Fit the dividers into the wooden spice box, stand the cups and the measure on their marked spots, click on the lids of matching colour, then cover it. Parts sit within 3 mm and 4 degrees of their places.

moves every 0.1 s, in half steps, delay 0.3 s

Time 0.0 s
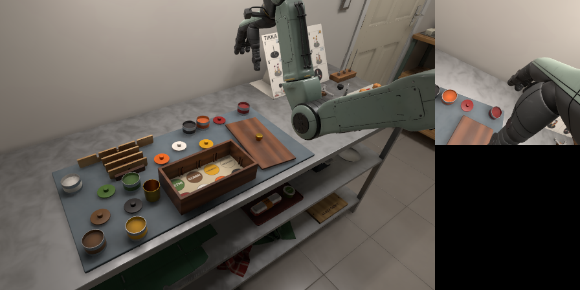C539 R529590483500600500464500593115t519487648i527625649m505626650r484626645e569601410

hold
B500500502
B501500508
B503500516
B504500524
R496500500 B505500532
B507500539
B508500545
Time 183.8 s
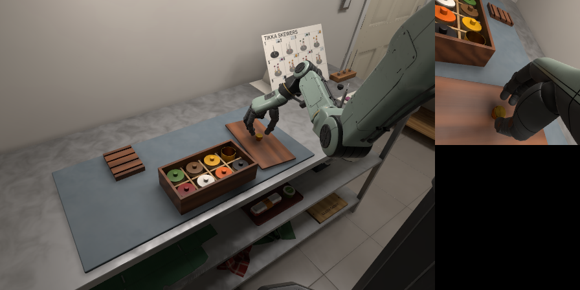C539 R547655468500600500400500508034t519529648i531582650m508583650r486549580e579596385

hold
R500502500t500501500i500497500m500498500
Rt500504500i500494500m500495500
Ri500493500m500495500
Rt500504501i500493500m500494500
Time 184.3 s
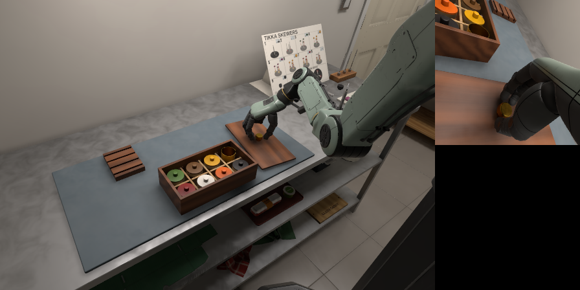C539 R547660468500600500400500508034t519529648i531582650m508583650r486549580e579596385

Rt500504500i500493499m500494499
Rt500499500i500493500m500494500
Ri500498500m500495500
Rt500502499m500501500
Rt501515497i498494498m500496498r500500499
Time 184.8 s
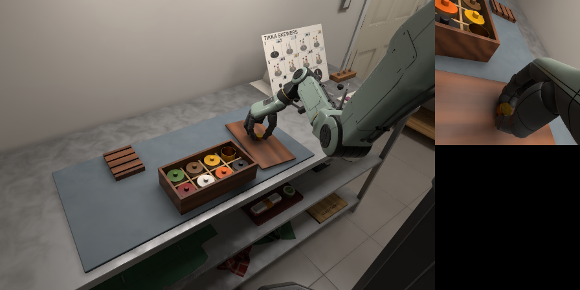C539 R547660468500600500400500508023t519533649i531574650m508576650r486549580e579596385

Rt502526493i498488495m499491495r500500496
R500498500i498487495m499490495
R500484500t503524493i498486495m499489495r500500496
R499466502t503525492r500500497
R499436502t504528491i497485495m500487495r500500497
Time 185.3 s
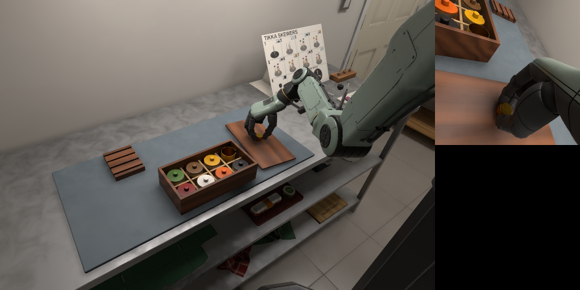C539 R547660468500600500400500508018t519535649i531572650m508573649r486549578e579596385

R496412495500504500500t504531489i496483494m500486494r500501497
R483414479500516500500t504532488i496483493m500485493r500501497
R467432459500530500500r500501497
R450452441498542499500r500501497
R436466430500552500500
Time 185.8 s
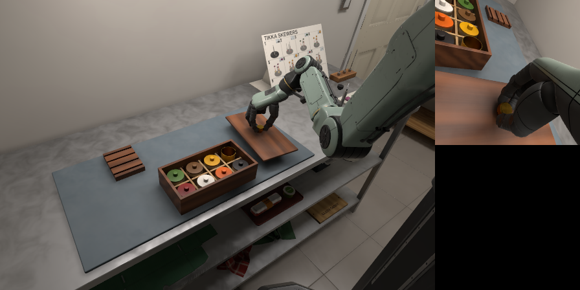C539 R546648467500600500400500509017t519536649i532571650m508572649r486549573e579597384

R434478426500554500500r500501498
R440486430500552500500
R444492435501550503500
R448496440501546503500
R450498444500544500500
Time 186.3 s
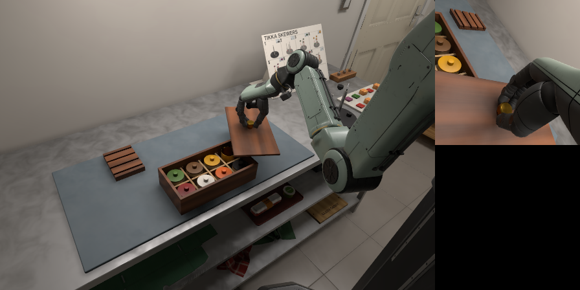C539 R532635452501600500413501549016t519536649i531571650m508572649r486551569e576603361

R450498444500542500500
R452498445501538503500
R454500449499538502500
R456502450499538502500
R454502449499538502500
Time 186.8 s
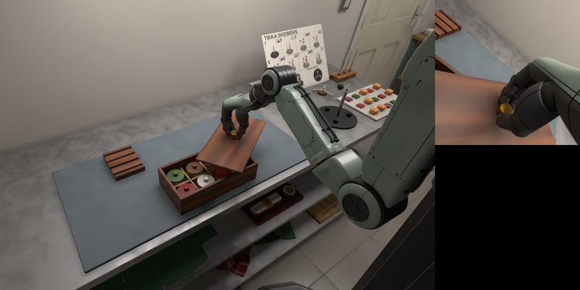C539 R519635437501600500439501579016t519536649i531571650m508572649r486551568e581604343

R454504449499540502500
R457502453499538502500
R465502458500532500500
R475504472500520500500
R489508488497508501500
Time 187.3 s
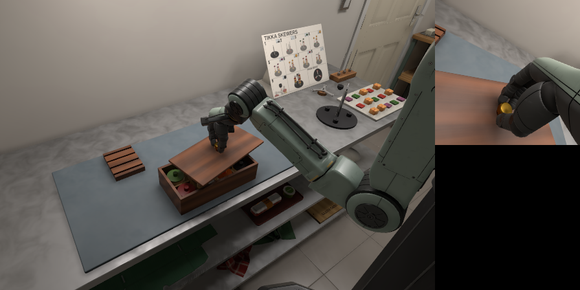C539 R506635422500600500473500596016t519536649i531571650m508572649r486551568e582604343

R499510497
R502508501
R500504500
R500500500500500500500
hold
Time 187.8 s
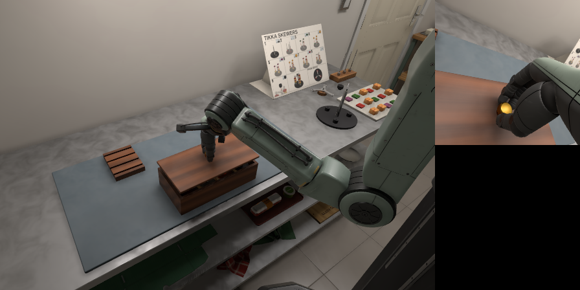C539 R499638415500600500493500600016t519536649i531571650m508572649r486551568e579604346

hold
R501500498503500502500
R501502498507502504500
R501502498508502505500
R500502500508500505500
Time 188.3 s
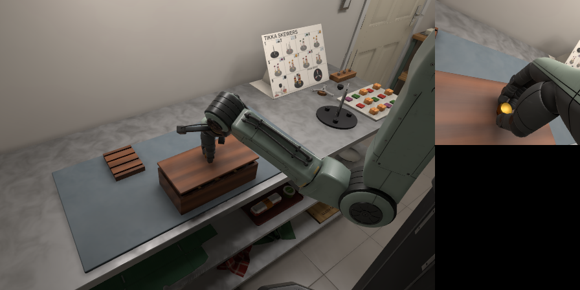C539 R499639415500600500493500600016t519536649i531571650m508572649r486551568e579604346

R500504500
R501508498t505532487r500501499
R501508498
R501506498
R503500495
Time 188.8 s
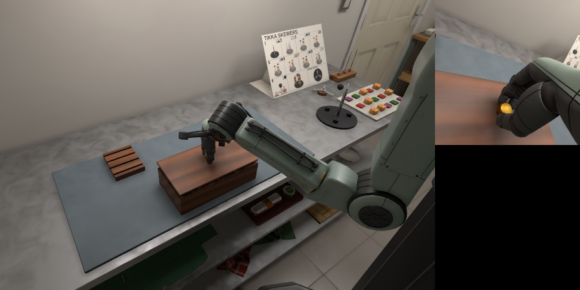C539 R499640415496600506494493600016t519536649i531571650m508572649r486551568e582604344

R505498492
R499498490
R494498494
R498500496498500499500
R499500497497500498500
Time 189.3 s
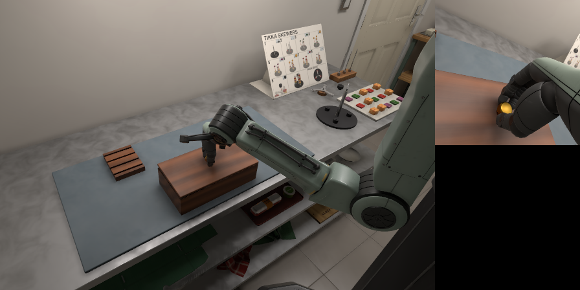C539 R499642414496600506494494600016t519537648i531571650m508572649r486552567e584604343

R500502500493500496500
R500504500493500496500
R499504502495500497500
R499504502497500498500
hold
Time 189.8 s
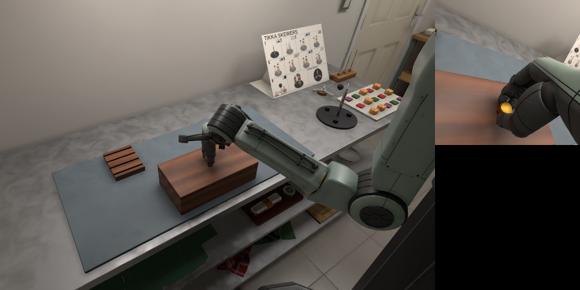C539 R499642414498600504494496600016t519537648i532572650m508573650r486552567e582604344

hold
R500500500t502516495i498491497m499492497
Rt500499500i500499500m500499500
Ri500501500m500501500
hold
Rt500501500i500501500m500501500
R501498498t500500499i500501500m500501500
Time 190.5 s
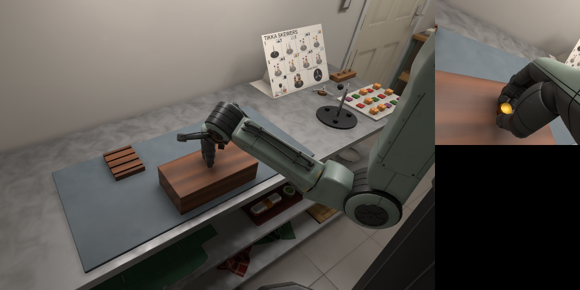C539 R499643414499600502494498600018t519535648i532572650m508573650r486552567e581604345

R500484500498500499500t500496500i500505500m500505500r500500501
R500468500t500493500i500510499m500508500r500498505
R500442500t500495501i499509499r500499506
R500422500t501499501i499504500m500503500r500499506
R500414500t501502500r500499506
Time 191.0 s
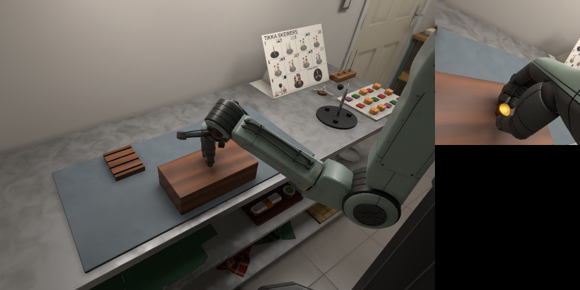C539 R499642414500600501494499600023t519534648i532575651m508576650r486552567e580604345

R500418500r500499506
R500436500r500498505
R497458501
R498478499
hold
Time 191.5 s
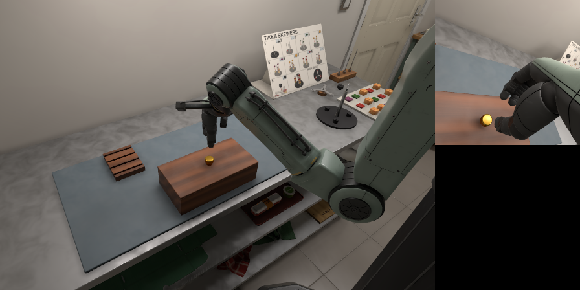C539 R499620414499600502494498600032t520531649i531582650m508582650r486549578e574604348

hold
hold
hold
hold
hold
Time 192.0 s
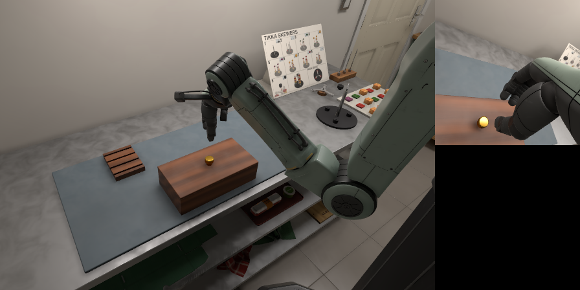C539 R499616414500600501494499600032t520531648i531582650m508582650r486548579e571604350

hold
hold
hold
hold
hold
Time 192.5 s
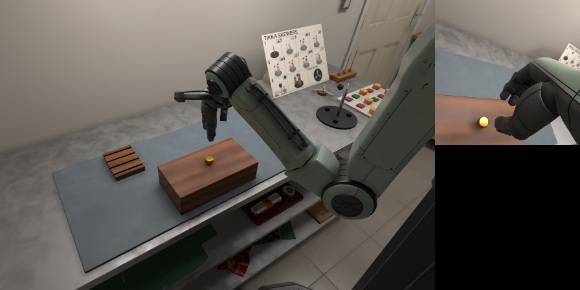C539 R499616414500600501494499600032t520531648i531582650m508582650r486548579e571604350

done
